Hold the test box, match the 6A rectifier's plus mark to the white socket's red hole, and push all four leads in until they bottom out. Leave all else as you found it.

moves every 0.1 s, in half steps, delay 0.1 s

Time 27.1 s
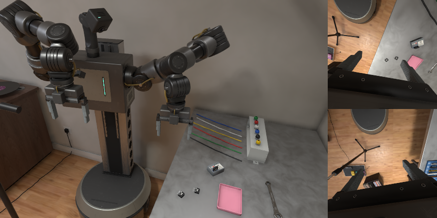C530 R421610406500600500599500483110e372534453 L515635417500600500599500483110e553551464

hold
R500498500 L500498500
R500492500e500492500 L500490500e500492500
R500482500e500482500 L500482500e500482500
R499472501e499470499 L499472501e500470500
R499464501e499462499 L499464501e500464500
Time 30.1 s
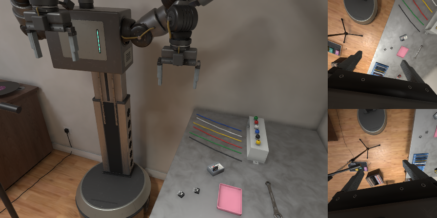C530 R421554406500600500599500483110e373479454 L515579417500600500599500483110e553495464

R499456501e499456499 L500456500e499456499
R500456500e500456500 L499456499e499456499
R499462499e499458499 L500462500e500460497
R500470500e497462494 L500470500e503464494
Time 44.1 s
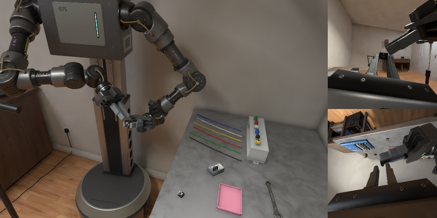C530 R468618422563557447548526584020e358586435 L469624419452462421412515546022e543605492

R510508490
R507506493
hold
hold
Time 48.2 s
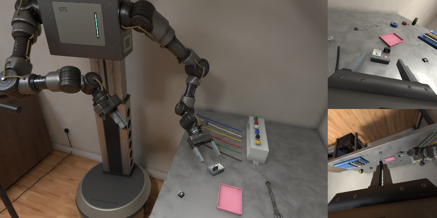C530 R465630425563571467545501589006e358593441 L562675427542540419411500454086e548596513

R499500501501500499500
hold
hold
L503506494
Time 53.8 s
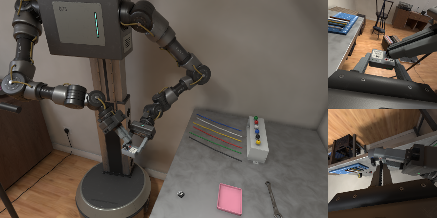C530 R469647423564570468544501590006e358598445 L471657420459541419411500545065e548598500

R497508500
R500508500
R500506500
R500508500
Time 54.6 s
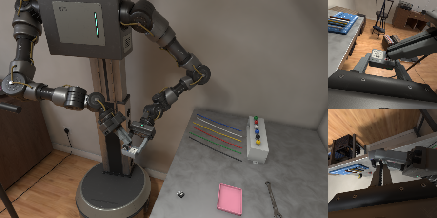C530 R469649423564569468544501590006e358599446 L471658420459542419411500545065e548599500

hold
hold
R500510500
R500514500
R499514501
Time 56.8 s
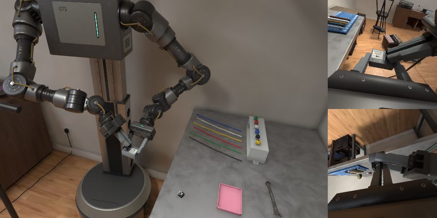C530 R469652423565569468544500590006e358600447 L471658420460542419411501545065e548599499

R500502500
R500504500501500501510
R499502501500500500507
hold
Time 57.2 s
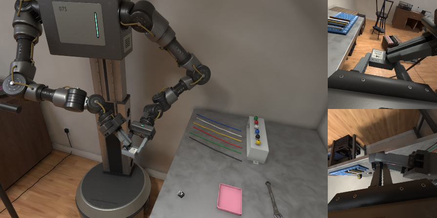C530 R469651423564570468544500590010e358600447 L470657419459541418411500545065e548599499

hold
R500498500
R500490500
R499476501500500500505
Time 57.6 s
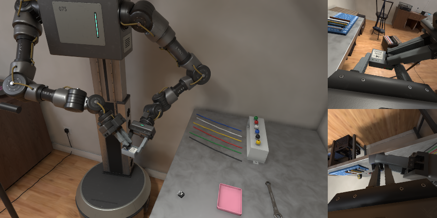C530 R469651423564570468544500590013e358600447 L470657420459541418411500545065e548598500

R493456504
R485438507500500500523
R475420512e480478478
R468414516500500500514e480474475
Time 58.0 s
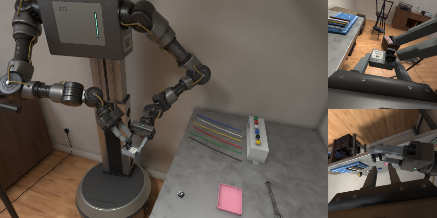C530 R467642424564570468544500590036e356598445 L471657420459541419411500545065e548598500

R469422514
R477444512
R487468507
hold
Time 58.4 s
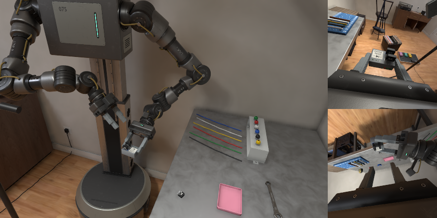C530 R461628427565569468544500590045e353594441 L470657420459541419411500545065e548599500

R500498500
hold
hold
L520504500500494500500
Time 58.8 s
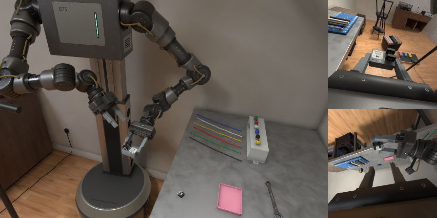C530 R461627427564570468544500590045e353594441 L471657420459541419411500545065e548599500

L544508498500488500500
L574514499500480500500
L592516498500474500500
L602520499500470500500
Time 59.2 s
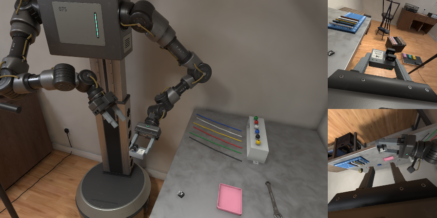C530 R461627427564570468544500590045e353593441 L481659419467541415407499536065e550597501

L603520498499470499500
L605520499499470499500
L605520499500468500500
L605520499500468500500
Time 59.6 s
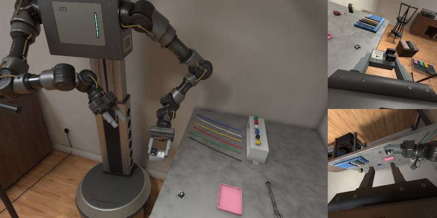C530 R461627427564570468544500590045e353593441 L505664419488541410401500513065e552594507

L603520500500468500500
L605518499500470500500
L606520500500470500500
L606520500499470499500
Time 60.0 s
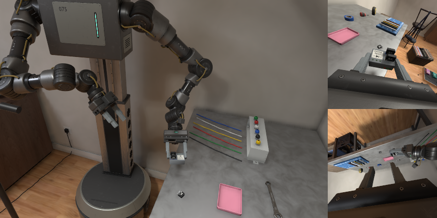C530 R461627427564570468544500590045e353593441 L523667419504541409400499495065e551593509

L605520502500468500500
L603518500500468500500
L603518500501468499500
L603520503501470499500
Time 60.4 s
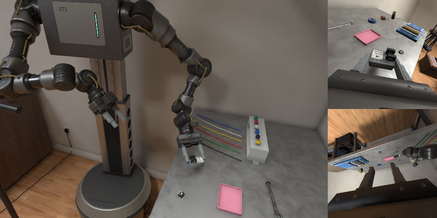C530 R461627427564570468544500590045e353593441 L544671419523541412403499474065e551594510

L600520503500470500500
L582526502500476500500
L559532502500482500500
L531534503500490500500
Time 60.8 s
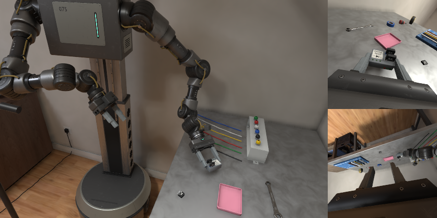C530 R461627427564570468544500590045e353593441 L564677419540541418410499456065e548597508

L510532501
L500522500
L500514500
hold
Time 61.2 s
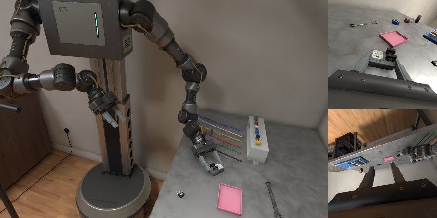C530 R461627427564570468544500590045e353593441 L566682419542541419411499454065e545601507

L499502501
hold
L499502501501500499500
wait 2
L500500500500500500500
hold
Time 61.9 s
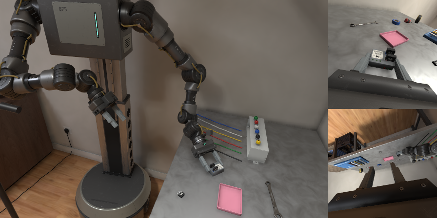C530 R461627427564570468544500590045e353594441 L566682419542540419411499454065e544601507

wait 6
L500500500500500500514
hold
hold
hold
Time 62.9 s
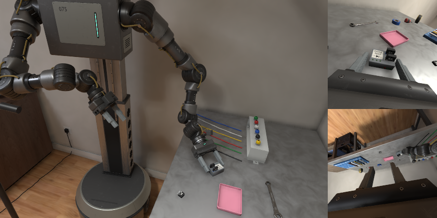C530 R461627427564570468544500590045e353593441 L566682419542540419411499454079e544601507

L499498501
L494492509
L489484517501500499500
L483470528
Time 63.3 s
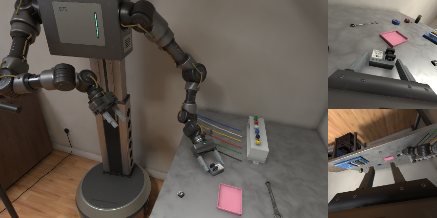C530 R461627427564570468544500590045e353593441 L565681421542541419411500454079e545600509

L479458536501500499508
L479442541
L479434538500500500511
L483438531
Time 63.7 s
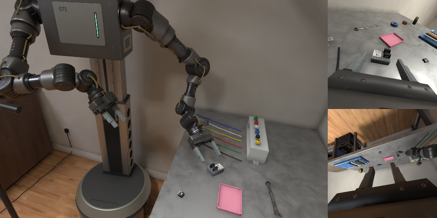C530 R461627427564570468544500590045e353593441 L561670429542541419411500454090e551592515

L489452523
L494474511
hold
hold
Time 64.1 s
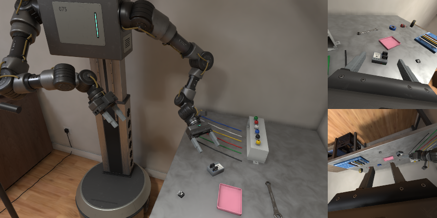C530 R461627427564570468544500590045e353593441 L559664432542541419411500454090e554587517

hold
hold
hold
hold
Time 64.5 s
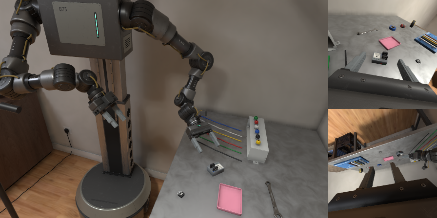C530 R461627427564570468544500590045e353593441 L559664432542541419411500454090e554587517

hold
hold
hold
hold
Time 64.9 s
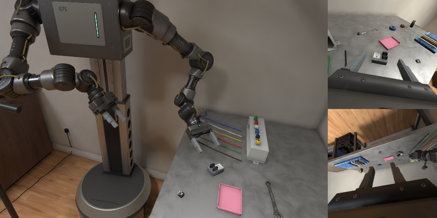C530 R461627427564570468544500590045e353593441 L559664432542541419411500454090e554587517

hold
hold
hold
hold
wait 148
done
